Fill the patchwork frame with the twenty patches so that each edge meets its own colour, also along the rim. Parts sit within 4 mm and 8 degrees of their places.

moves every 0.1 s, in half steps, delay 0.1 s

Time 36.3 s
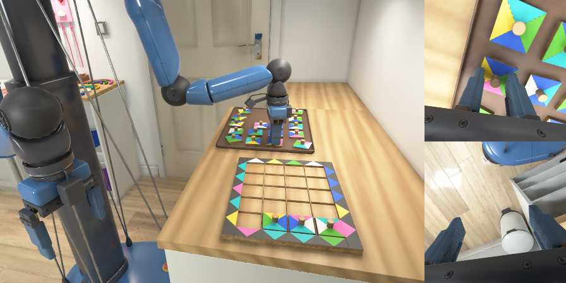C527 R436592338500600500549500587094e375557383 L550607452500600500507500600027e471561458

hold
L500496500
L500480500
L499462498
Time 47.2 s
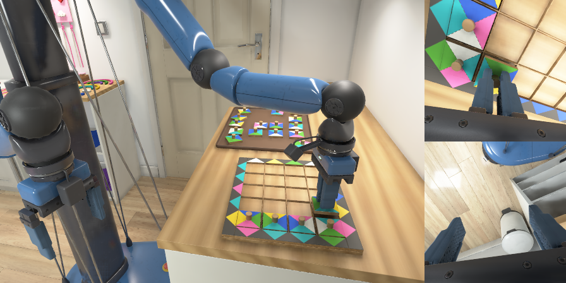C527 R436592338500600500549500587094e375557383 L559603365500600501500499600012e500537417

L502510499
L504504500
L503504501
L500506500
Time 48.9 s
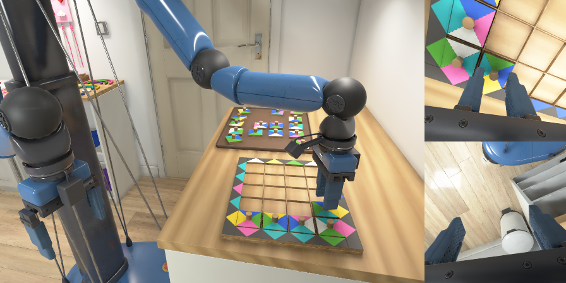C527 R436592338500600500549500587094e375557383 L560601366500600501500499600033e500538418

L508488568500512500500
L511496592501514502500
L515498609501516502500
L513500617500518500500
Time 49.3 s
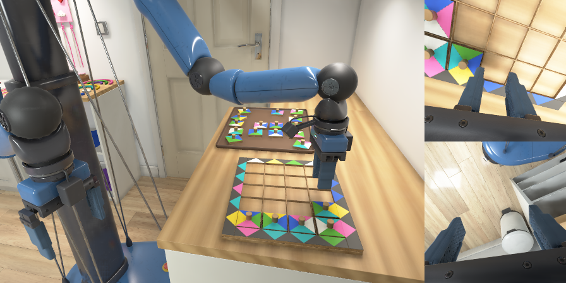C527 R436592338500600500549500587094e375557383 L562598381500600501509499600033e497544427

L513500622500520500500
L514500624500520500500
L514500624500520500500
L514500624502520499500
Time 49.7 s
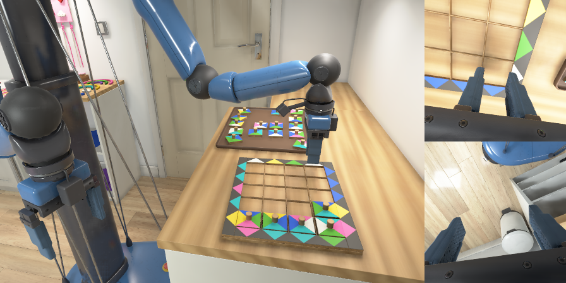C527 R436592338500600500549500587094e375557383 L565598408500600500523500597033e493551440

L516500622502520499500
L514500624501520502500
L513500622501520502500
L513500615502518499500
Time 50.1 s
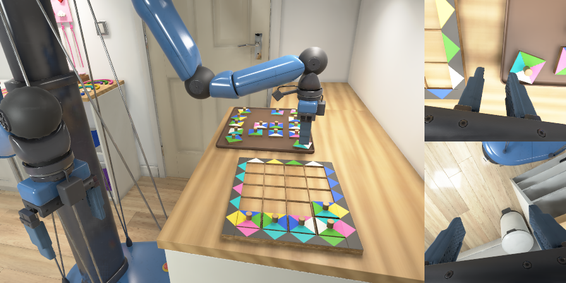C527 R436592338500600500549500587094e375557383 L568598436500600500538500592033e491554451

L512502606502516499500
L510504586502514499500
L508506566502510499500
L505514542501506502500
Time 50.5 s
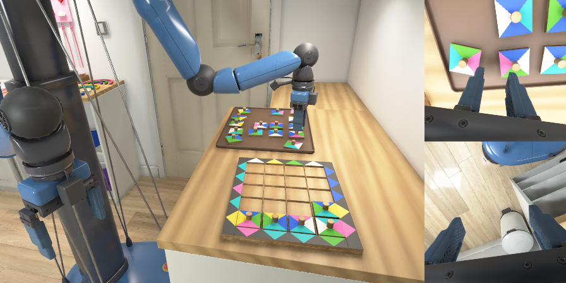C527 R436592338500600500549500587094e375557383 L571598459501600500550500587033e492554459

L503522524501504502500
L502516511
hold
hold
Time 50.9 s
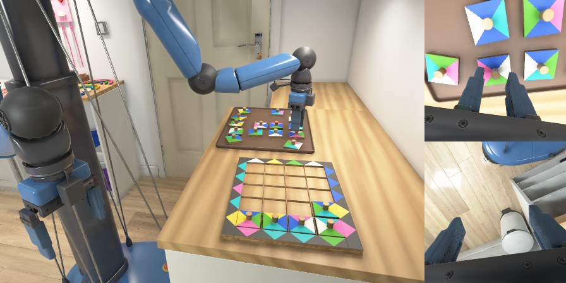C527 R436592338500600500549500587094e375557383 L572602465500600500553500585033e493553461

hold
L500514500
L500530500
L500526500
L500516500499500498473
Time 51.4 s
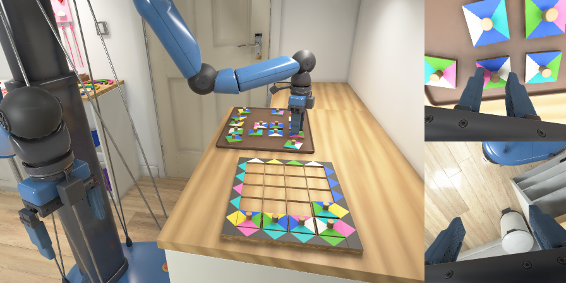C527 R436592338500600500549500587094e375557383 L572605465500600501553500585033e492554461

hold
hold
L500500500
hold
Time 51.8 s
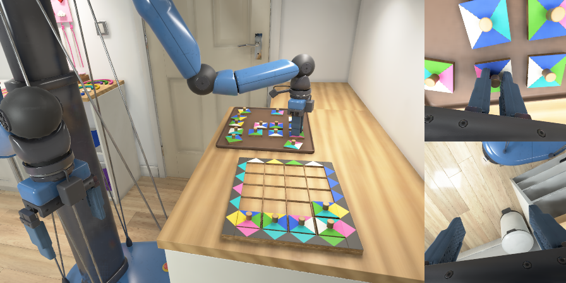C527 R436592338500600500549500587094e375557383 L572607465501600500553500585013e492554461

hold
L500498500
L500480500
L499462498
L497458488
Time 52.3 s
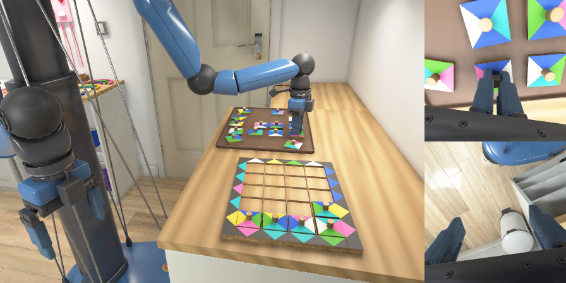C527 R436592338500600500549500587094e375557383 L572606465501600500553500585012e492554461

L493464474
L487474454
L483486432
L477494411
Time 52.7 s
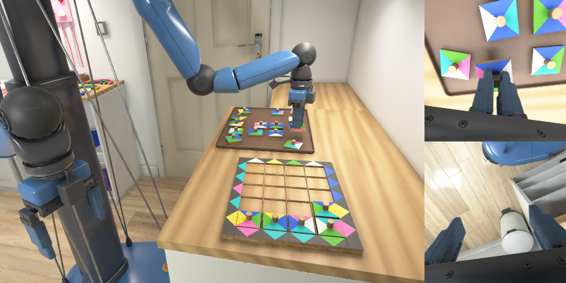C527 R436592338500600500549500587094e375557383 L570598459501600500553499585012e491554459

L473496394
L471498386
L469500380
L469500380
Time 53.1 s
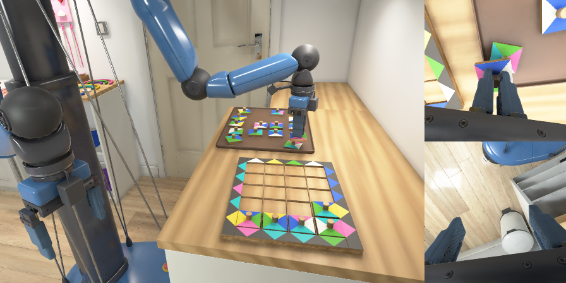C527 R436592338500600500549500587094e375557383 L565597437501600501553499585012e488555452

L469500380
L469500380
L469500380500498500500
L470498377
